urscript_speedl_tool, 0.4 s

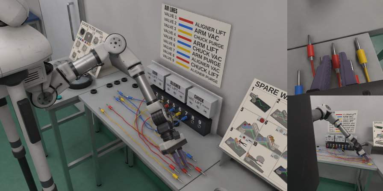R 162 880 795, 43 71 -55, -79 0 -62, 17. Camera 917, 0 55 83, 100 1 0

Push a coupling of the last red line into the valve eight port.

speedl(in_tool([-0.037, 0.000, 0.040, 0.00, 0.00, 0.00]), a=5)
rq_move(217)
